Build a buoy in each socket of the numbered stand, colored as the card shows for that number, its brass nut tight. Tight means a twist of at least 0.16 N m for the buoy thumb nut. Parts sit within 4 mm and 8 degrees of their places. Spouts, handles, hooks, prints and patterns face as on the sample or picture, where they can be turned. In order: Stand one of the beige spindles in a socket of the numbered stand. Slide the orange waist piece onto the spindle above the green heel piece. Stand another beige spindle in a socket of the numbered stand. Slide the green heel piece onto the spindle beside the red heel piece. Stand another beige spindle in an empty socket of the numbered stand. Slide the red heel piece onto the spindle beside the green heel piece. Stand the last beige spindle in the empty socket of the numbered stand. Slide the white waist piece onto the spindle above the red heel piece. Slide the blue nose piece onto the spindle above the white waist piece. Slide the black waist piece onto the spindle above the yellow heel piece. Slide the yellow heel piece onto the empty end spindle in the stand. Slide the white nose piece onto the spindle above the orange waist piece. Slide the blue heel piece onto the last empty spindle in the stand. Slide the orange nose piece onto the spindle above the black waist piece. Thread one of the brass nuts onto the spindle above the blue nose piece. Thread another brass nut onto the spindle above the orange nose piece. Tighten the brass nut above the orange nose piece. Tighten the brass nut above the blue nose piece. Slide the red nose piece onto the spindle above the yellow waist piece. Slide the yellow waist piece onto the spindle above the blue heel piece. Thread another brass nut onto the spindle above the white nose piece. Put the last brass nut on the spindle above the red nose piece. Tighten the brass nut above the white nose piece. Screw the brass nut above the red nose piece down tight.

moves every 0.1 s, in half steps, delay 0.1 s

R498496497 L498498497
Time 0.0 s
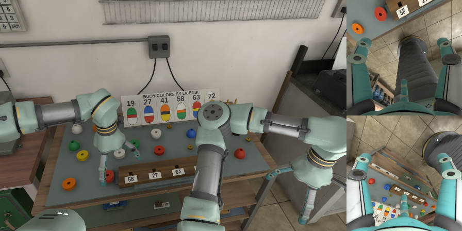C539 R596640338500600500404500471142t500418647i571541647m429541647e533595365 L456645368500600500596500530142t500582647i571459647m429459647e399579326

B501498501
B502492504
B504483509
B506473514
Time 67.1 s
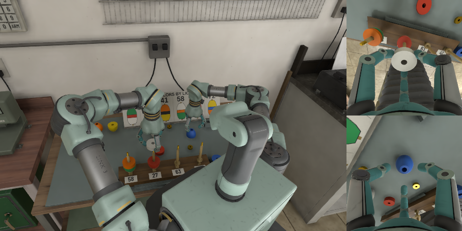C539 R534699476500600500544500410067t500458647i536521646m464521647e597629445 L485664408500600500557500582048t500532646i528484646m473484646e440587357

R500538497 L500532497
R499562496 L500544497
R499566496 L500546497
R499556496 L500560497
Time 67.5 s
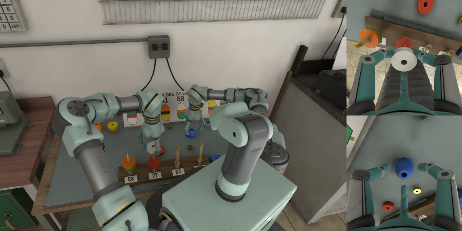C539 R534707476500600500544500410067t500458647i536521646m464521647e596632445 L485670408500600499557500582048t500532646i528484646m473484646e439590358

R500536497t500504500i497498500m504498500 L501576494
R499516498t500508500i494497500m506497500 L499580496
Rt500509498i488493497m512493497 L500568497
R500498497500498500500t500503500i498499500m502499500 L499546498
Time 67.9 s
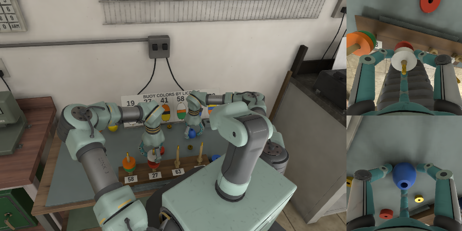C539 R534713476500600500544500410058t500464647i532519646m468519647e595636444 L485683408500600499557501582048t500532646i528484646m473484646e439598361

Rt500504500i497498500m504498500 L500526497t500486495i481510493m518510493
Rt500512497i486492496m514492496 L500510497t500495498i493504498m506503498
R499492496t500525490i469483485m530482485 Lt500501500i501500500m499500500
R498476494t500532484i461478475m539477475 Lt500502500i502499500m498499500
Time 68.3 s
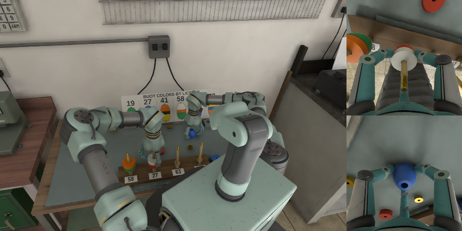C539 R534713476500600500545500411050t500468646i529516646m472516646e595637444 L485688408500600500557500582049t500533646i529483646m472483646e438602363

R493454490t500529487i465480479m535480479 L498496497t500503500i502499500m498499500
R482428474t500526489i468481482m532481482 L498480497t500504500i503498500m497498500
R467412452t500524490i469482483m530482483 L498456497t500512500i510494500m490494500
R453406433t500523490i471483484m529483484 L495424493m490494500
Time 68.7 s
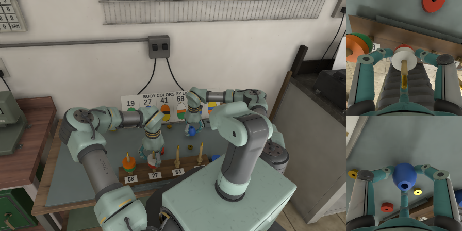C539 R531703472500600500545500411048t500469646i528516646m472516646e595631445 L485686408500600500557500582061t500539646i533481646m468481646e438600362

R444410420t500522491i471484485m528483485 L489402488t500503500i503498500m496498500
R439420413i472484486 L472392481i499501500
R437426410t500521492 L456398472500498500500
R433432408 L433426459
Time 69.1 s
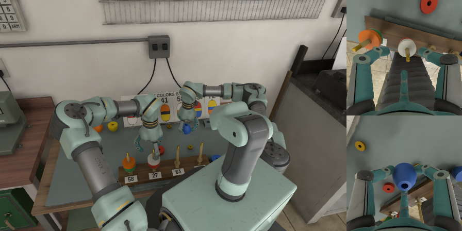C539 R523690460500600500545500411048t500469646i528516646m472516646e592626446 L482670406500600500557500582070t500543646i537478646m463478646e437592357

R432432406 L415456447
R431436404m527484486 L400482440
R433438403 L393494438
R433440403 L392498436
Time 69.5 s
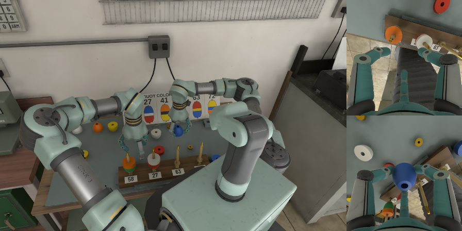C539 R510679443500600500545500411048t500468646i528516646m472516646e582620446 L467663397500600500556500583069t500542646i537479646m463479646e428586344

R433442403 L394498435
R433442403i473485486 L398498437
R431446402 L406498441
R431452404 L424500453
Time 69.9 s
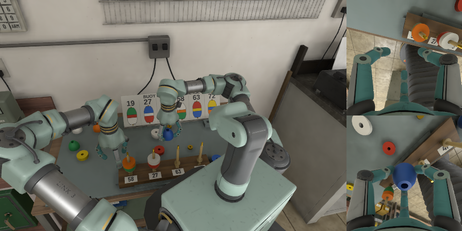C539 R498669426500600500545500411048t500468646i528516646m472516646e568615445 L448663386500600500556500583069t500542646i537479646m463479646e416587328

R436460408 L443500464
R447476425 L465498478
R463490443 L479496488
R479504466 L493496493
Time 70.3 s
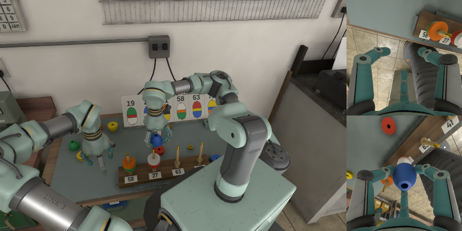C539 R487663411500600500545500411048t500468646i528516646m472516646e551611441 L438663380500600500556500583069t500542646i537479646m463479646e411588317

R491508484
R499508496
hold
L503498500
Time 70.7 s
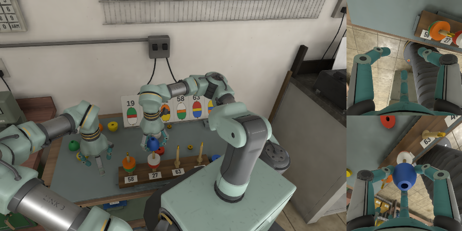C539 R485664408500600500545500411048t500468646i528516646m472516646e547611440 L437663380500600500556500583069t500542646i537479646m463479646e411588316

hold
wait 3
R504498499 L506496501
hold
hold
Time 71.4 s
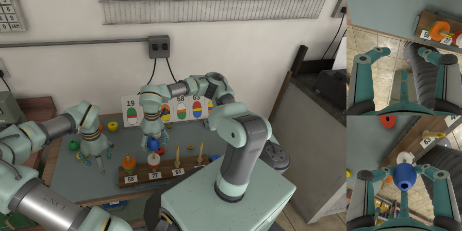C539 R485664408500600500545500411048t500468646i528516646m472516646e547612440 L437663380500600500556500583069t500542646i537479646m463479646e411588316

hold
hold
R503512500
R503528500
R503538500
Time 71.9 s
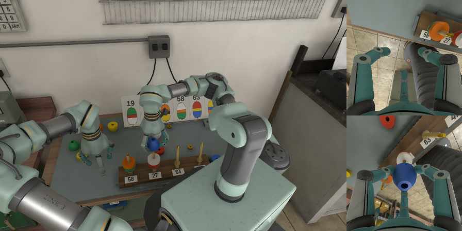C539 R485666408500600500545500411048t500468646i528516646m472516646e547612440 L437663380500600500556500583069t500542646i537479646m463479646e411588317

R502540499
R502548499
R502560499
R502560499
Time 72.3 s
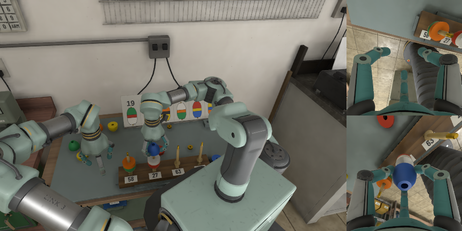C539 R485674408500600500545500411048t500468646i528516646m472516646e547617441 L437663380500600500556500583069t500542646i537479646m463479646e411588317

R502552499
R503536498
R503522498
hold
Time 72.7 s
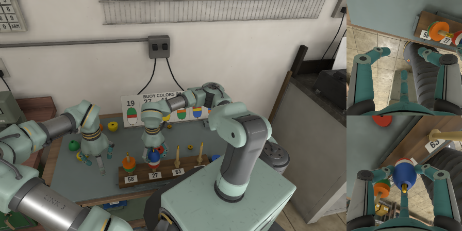C539 R485683408500600500545500411048t500468646i528516646m472516646e547624441 L437663380500600500556500583069t500542646i537479646m463479646e411588317

hold
Ri472486486
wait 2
R502496499
R502494499
hold
R500496500
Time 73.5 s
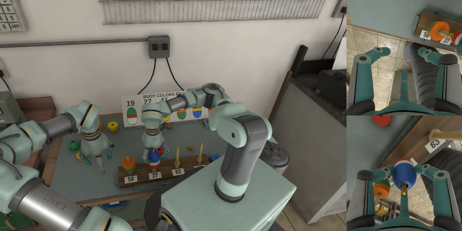C539 R485684408500600500545500411048t500468646i528517646m472516646e547625441 L437663380500600500556500583069t500542646i537479646m463479646e411588317

R500500500
R500502500
R502502499
L502498499
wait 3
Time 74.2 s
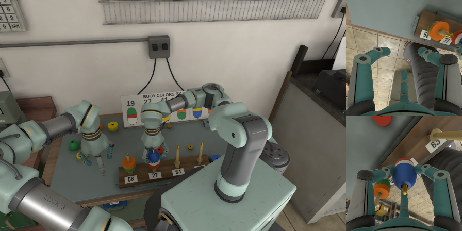C539 R485684408500600500545500411048t500468646i528517646m472516646e547625441 L437663380500600500556500583069t500542646i537479646m463479646e411588317

Rt500511497i485492495m515492495
Rt500500499i499500500m501500500
Rt500499500i501501500m499501500
R502498499500498500500t500498500i502501500m498501500
R503480498500496500500t500497500i503501500m497501500
R503454498500494500500t500492500i507504500m493504500
R504422499500494500500t500488500i510505500m490506500
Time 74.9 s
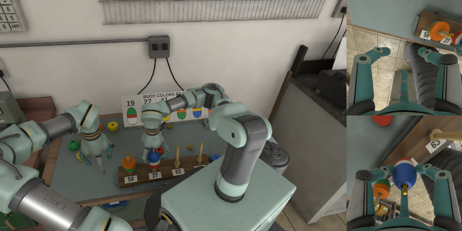C539 R485683408500600500546500411054t500465646i531518646m469518646e547624441 L437663380500600500556500583069t500542646i537479646m463479646e411588317

R511404505500492500500t500496500i503502500m497502500
R535408519500492500500t500499500i501500500m499500500
R561428535500490500500
R588458553500490500500
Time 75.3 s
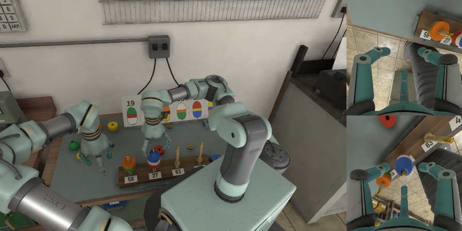C539 R486669409500600500550500413069t500458646i537521646m463521646e549614441 L437663380500600500556500583069t500542646i537479646m463479646e411588317

R603482564500490500500
R611500569500490500500
R611512569500490500500
R610518567500490500500
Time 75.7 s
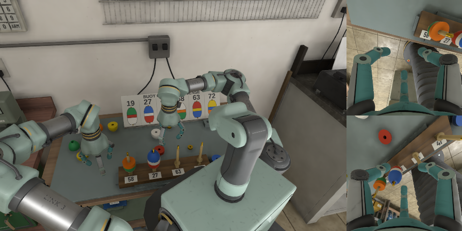C539 R506664421500600500556500417068t500458646i537521646m463521646e575611445 L438663380500600500556500583069t500542646i537479646m463479646e411588317

R608524568502490499500t500500501
R607526567502490499500
R607530567502490499500
R606532565500490500500
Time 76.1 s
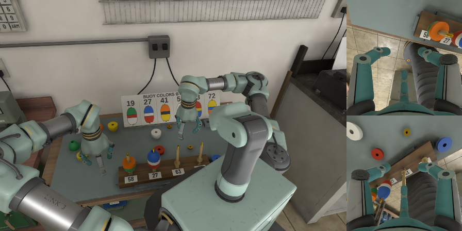C539 R522668432500600500560500420068t500458647i537521646m463521646e592613445 L438663380500600500556500583069t500542646i537479646m463479646e411588317

R606534565500490500500
R606534565500492500500
R605536566502492499500
R603538564502490499500
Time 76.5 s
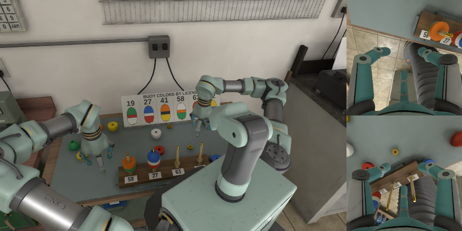C539 R542674445499600500565500424068t500458647i537521646m463521646e612617439 L438663380500600500556500583069t500542646i537479646m463479646e411588317

R603538564502490499500
R605538563502490499500
R603540564502490499500
R602542563502490499500
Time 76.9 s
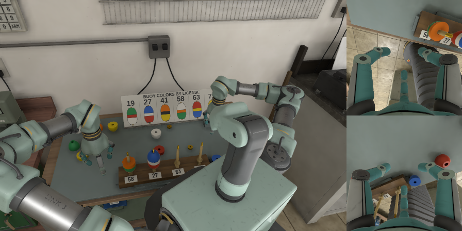C539 R560682457499600500569500428068t500458647i537521646m463521646e627621432 L438663380500600500556500583069t500542646i537479646m463479646e411588317

R602542563500490500500
R602540563500490500500
R602540563502490499500
R599540562502490499500
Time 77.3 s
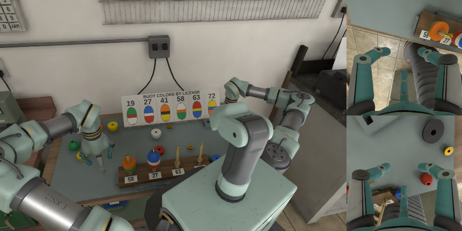C539 R579690469499600499573500432068t500458647i537521646m463521646e635625426 L438663380500600500556500583069t500542646i537479646m463479646e411588317

R594538559502490499500
R578532548502492499500
R560522537502494499500
R536514521
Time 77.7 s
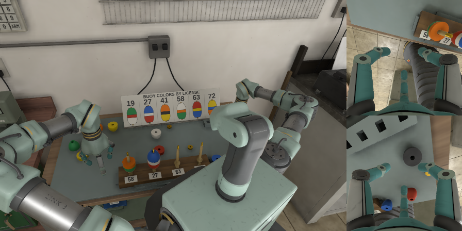C539 R596697480500600499577500437068t500458647i537521646m463521646e638627424 L438663380500600500556500583069t500542646i537479646m463479646e411588317

R522506511
R509500503502498499500
hold
hold
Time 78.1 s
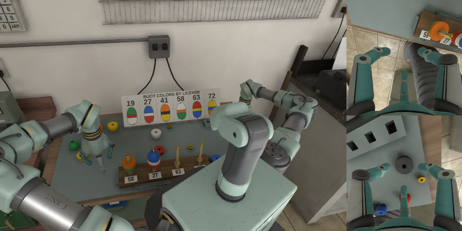C539 R601700483500600500579500438068t500458647i537521646m463521646e638627424 L438663380500600500556500583069t500542646i537479646m463479646e411588317

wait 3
R498496497
R497496495
hold
R498496497
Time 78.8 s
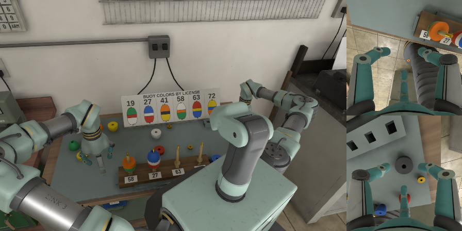C539 R601700483500600500579500438068t500458647i537521646m463521646e638627424 L438663380500600500556500583069t500542646i537479646m463479646e411588317

hold
hold
R500516497
R500536497
R499556496
